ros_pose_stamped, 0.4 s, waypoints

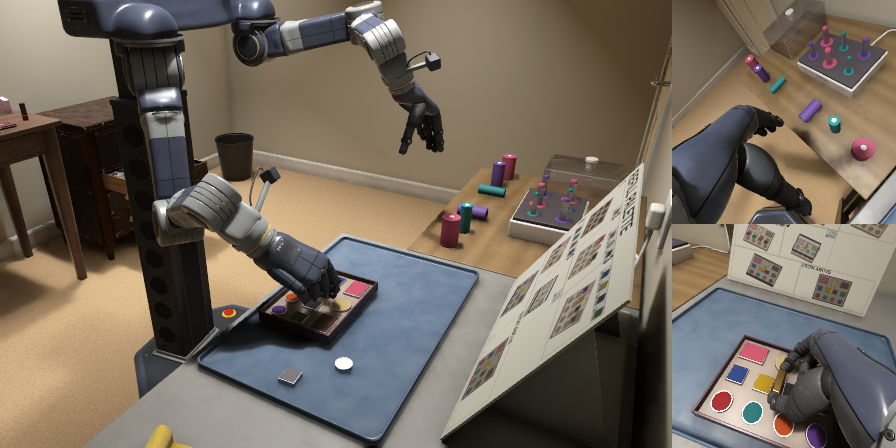R 508 -386 43, 10 45 -89, 99 -16 3, 18, tips 16 24 124, 15 70 125, 7 45 63, -10 42 56, -22 42 51. L 584 5 183, 7 -22 -97, -47 -87 16, 96, tips 15 12 123, 21 -106 124, 4 -106 125, -13 -107 122, -28 -104 102. Base. Camera 795 -1065 529, -32 84 -44, 93 36 1
right_pose: {position: {x: 0.5078, y: -0.3863, z: 0.0430}, orientation: {x: -0.739, y: -0.630, z: -0.190, w: 0.144}}
right_gripper: {position: 0.0184}
right_thumb: {thumb_x: 0.0160, thumb_y: 0.0238, thumb_z: 0.1240}
right_index: {index_x: 0.0153, index_y: 0.0695, index_z: 0.1254}
right_middle: {middle_x: 0.0068, middle_y: 0.0450, middle_z: 0.0626}
right_ring: {ring_x: -0.0104, ring_y: 0.0424, ring_z: 0.0561}
right_little: {little_x: -0.0219, little_y: 0.0420, little_z: 0.0511}
left_pose: {position: {x: 0.5838, y: 0.0047, z: 0.1826}, orientation: {x: 0.965, y: -0.237, z: 0.059, w: 0.098}}
left_gripper: {position: 0.0960}
left_thumb: {thumb_x: 0.0150, thumb_y: 0.0120, thumb_z: 0.1231}
left_index: {index_x: 0.0211, index_y: -0.1057, index_z: 0.1242}
left_middle: {middle_x: 0.0040, middle_y: -0.1062, middle_z: 0.1253}
left_ring: {ring_x: -0.0126, ring_y: -0.1069, ring_z: 0.1216}
left_little: {little_x: -0.0282, little_y: -0.1044, little_z: 0.1022}
base: {forward: 0.0000, left: 0.0000, turn_left: 0.000}

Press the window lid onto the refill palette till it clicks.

right_pose: {position: {x: 0.5077, y: -0.3862, z: 0.0395}, orientation: {x: -0.739, y: -0.630, z: -0.190, w: 0.145}}
right_gripper: {position: 0.0162}
right_thumb: {thumb_x: 0.0158, thumb_y: 0.0229, thumb_z: 0.1243}
right_index: {index_x: 0.0152, index_y: 0.0708, index_z: 0.1255}
right_ring: {ring_x: -0.0107, ring_y: 0.0424, ring_z: 0.0558}
right_little: {little_x: -0.0216, little_y: 0.0420, little_z: 0.0511}
left_pose: {position: {x: 0.5836, y: 0.0048, z: 0.1824}, orientation: {x: 0.965, y: -0.237, z: 0.060, w: 0.098}}
